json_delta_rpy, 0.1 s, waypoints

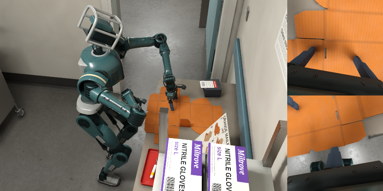R 300 -88 41, 45 4 -89, 8 -100 0, 0. L 481 97 16, 19 -2 -98, -10 -100 0, 110. Base. Camera 606 -1357 1410, -17 72 -67, 98 20 -3

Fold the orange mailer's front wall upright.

{"right": {"position": {"x": -12.2, "y": 2.0, "z": -42.1}, "rotation": {"roll": 0.7, "pitch": 3.2, "yaw": 0.0}}, "left": {"position": {"x": -4.6, "y": 0.6, "z": -16.9}, "rotation": {"roll": -0.4, "pitch": 1.0, "yaw": 0.0}}, "base": {"forward": 0.3, "left": 0.4, "turn_left": 0.0}}
